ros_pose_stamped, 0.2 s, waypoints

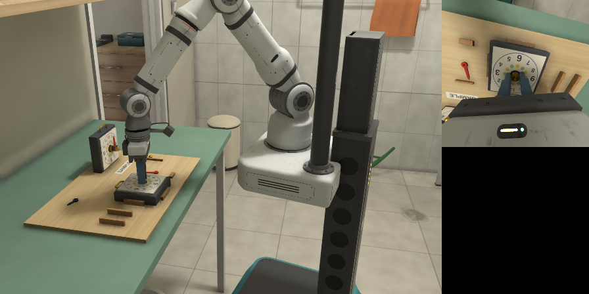R 371 396 63, -1 0 -100, -48 88 0, 18. Camera -309 1289 626, 40 -83 -39, -90 -43 -1
pose: {position: {x: 0.3710, y: 0.3962, z: 0.0631}, orientation: {x: 0.247, y: -0.969, z: -0.001, w: 0.003}}
gripper: {position: 0.0180}

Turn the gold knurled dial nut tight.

pose: {position: {x: 0.3711, y: 0.3961, z: 0.0641}, orientation: {x: -0.004, y: -1.000, z: -0.001, w: 0.002}}
gripper: {position: 0.0005}
